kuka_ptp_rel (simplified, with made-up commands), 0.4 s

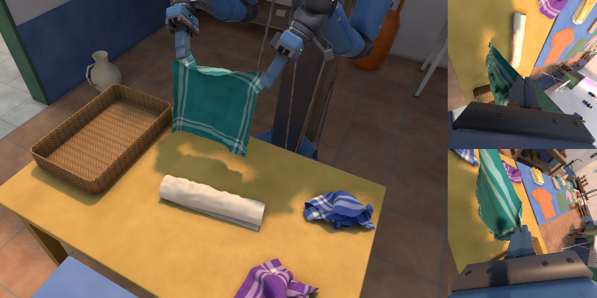R joints 16 -9 137 37 -84 83, 482 -194 319, 71 42 -57, 67 -17 72, 2. L joints -21 -1 136 0 -92 -68, 481 59 318, 64 -24 -73, 77 10 63, 5. Torso joints 763. Base. Camera 1155 291 810, -61 -32 -72, -48 88 2

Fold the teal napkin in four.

R: PTP_REL {A1 0.40, A2 -0.21, A3 -0.07, A4 0.59, A5 0.14, A6 0.33}
R: GRIP(0.0)
L: PTP_REL {A1 -0.01, A2 0.02, A3 0.32, A4 0.10, A5 -0.23, A6 -0.47}
L: GRIP(0.0)
